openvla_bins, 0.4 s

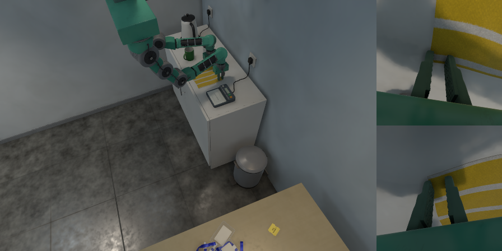R 252 -360 1767, 9 58 81, -92 36 -15, 20. L 184 -491 1868, 10 57 81, -92 36 -14, 20. Base. Camera 2047, -9 -58 -81

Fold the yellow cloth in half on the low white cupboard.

128 129 130 128 128 128 50 128 129 129 128 128 128 49 128 128 128
